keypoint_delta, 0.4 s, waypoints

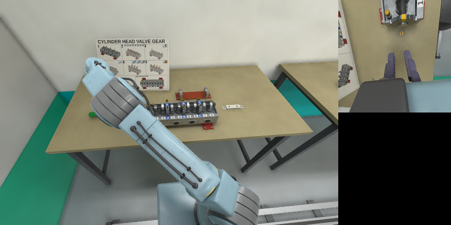R -199 505 520, 46 88 9, 19 0 -98, 19. Base. Camera 674, 0 76 64, 100 0 0

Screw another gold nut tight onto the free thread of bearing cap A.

R491564506529487480515487479 B500500500
